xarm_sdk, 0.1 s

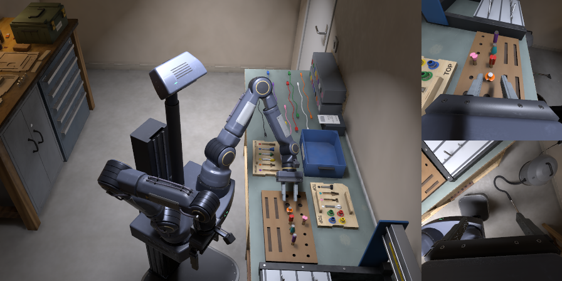R 312 -318 358, 0 0 -100, 0 -100 0, 110. L 397 246 97, 38 -68 -63, -84 -53 6, 40. Base. Camera 685 -892 1426, -39 64 -66, 85 52 0
right.set_servo_cartesian([312.2, -317.7, 357.7, -180.0, 0.1, 0.0])
right.set_gripper_position(850)
left.set_servo_cartesian([397.4, 246.0, 96.7, 174.8, -50.9, -53.7])
left.set_gripper_position(311)
base.move(0.0, 0.0, 0.0)

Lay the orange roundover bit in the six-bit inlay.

right.set_servo_cartesian([312.2, -317.7, 357.6, -180.0, 0.1, 0.0])
left.set_servo_cartesian([407.6, 233.6, 92.5, 178.7, -54.0, -59.8])
